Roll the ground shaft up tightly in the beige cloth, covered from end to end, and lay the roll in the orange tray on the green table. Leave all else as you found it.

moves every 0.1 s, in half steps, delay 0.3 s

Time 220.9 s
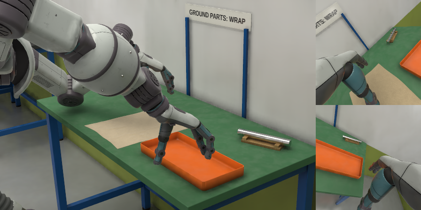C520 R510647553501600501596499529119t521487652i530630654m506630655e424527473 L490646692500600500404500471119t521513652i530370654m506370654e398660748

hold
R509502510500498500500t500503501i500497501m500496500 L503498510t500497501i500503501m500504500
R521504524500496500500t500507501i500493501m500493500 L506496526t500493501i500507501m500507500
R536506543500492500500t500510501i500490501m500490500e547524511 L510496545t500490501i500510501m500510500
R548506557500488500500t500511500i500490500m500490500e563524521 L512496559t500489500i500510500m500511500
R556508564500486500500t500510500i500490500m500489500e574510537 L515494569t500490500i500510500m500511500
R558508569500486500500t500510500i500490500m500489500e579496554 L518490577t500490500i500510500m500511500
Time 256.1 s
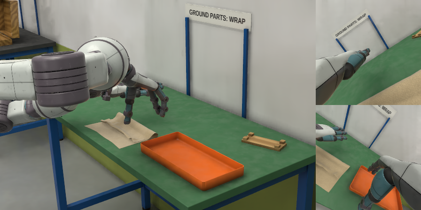C520 R483644627500600500584500554119t521488652i533627655m509627655e442573499 L476669708540588525426547453035t573372592i538322619m506311626e330672712

Li500501501
hold
hold
hold
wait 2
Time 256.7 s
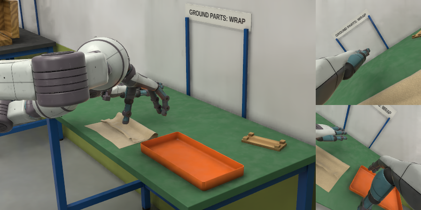C520 R483644627500600500584500554119t521486652i533628654m509630654e442573499 L476669708540588525426547453035t573372592i538323619m506311626e330672712

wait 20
Rt500506501i500499500m500498500 L503518497
Rt500510501i500495500m500495500 L509538495
Rt500512501i500493500m500492500 L513560495
Rt500511501i501493499m500490500 L516568493e494516482
Rt500511500m500489500 L514572493e493516484
Rt500511500i500494499m500489500 L511568494
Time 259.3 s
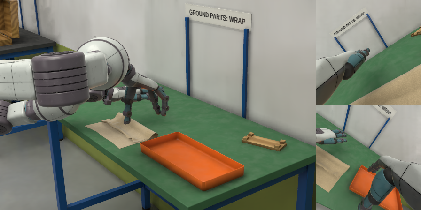C520 R483644627501600500584500554107t521496653i533621656m509625654e442573499 L478676707540588525425547453035t573372592i538323619m506311625e329675709

Rt500511500i500493500m500489500 L508558497
Rt500511500i500490500m500489500 L503544499
Rt500511500i500489500m500489500 L500532500
Rt500508500i500489500m500489500 L499524497
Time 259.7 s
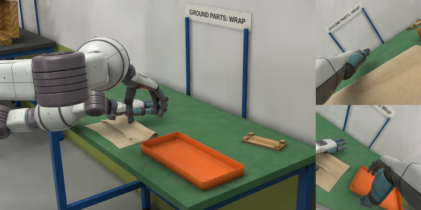C520 R483644627500600500584500554082t521509653i534613655m509611654e442573499 L480691706539588525425547453035t573372592i538323619m506311625e328678705

Rt500502500i500490500m500495500 L488512493
Rt500501500i500495500m500495500 L474512485e477510504
Rt500498500i500500499m500499500 L465512479
Rt501508499i500497499m500495499 L462512478
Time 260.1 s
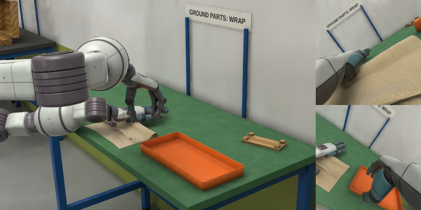C520 R483644627501600500584499554059t521519653i534599655m509599654e442573499 L479695705540589524425546452035t572372592i538323619m506311625e327680704

Rt501500500i500498500m500499500 L458512476
Rt500504500m500498500 L455512473
Rt499498501m500500501 L445512466e455522499
L434514460e448524500
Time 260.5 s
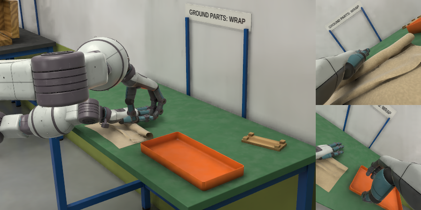C520 R483644627500600500584499554052t522523653i534595654m509595654e442573499 L471695700540589524425546452035t572372592i538323619m506311625e321683704

L425516456t501500500e442528494
L424512454e440528488
L420510452e442524489
L421510450t501501501e442522489
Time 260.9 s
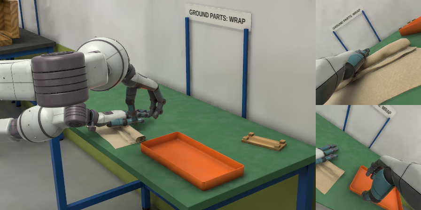C520 R483644627500600500584500554054t521521654i534595654m509595655e442573499 L458695692540588524426547452034t572372591i538323619m506311625e311688703

L419512450t502502502e443522487
L421516450e443520485
L427518453t501502503e446518484
L431518457e450516484
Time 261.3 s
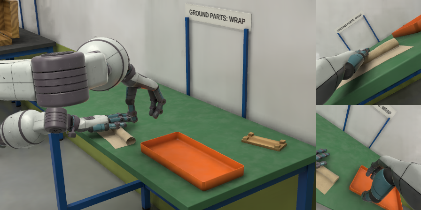C520 R483644627500600500584499554054t521521654i534595654m509595655e442573499 L442695681541588524426548452034t572371590i538323619m506311625e298693701

L442514463e460512486
L452506469t502502502e470508490
L462504476t501500500i500503504e479506494
L473504482t500500499i500504505m500500501
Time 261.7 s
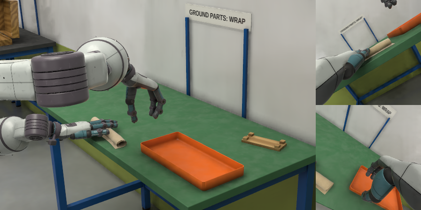C520 R483644627500600500584500554054t521521654i534595654m509595655e442573499 L427697672542588525426548453037t574373593i538320616m506311625e287696697

L484504491i500505506
Lt498499499i500506506
Li500506506m500501502
Li500505506
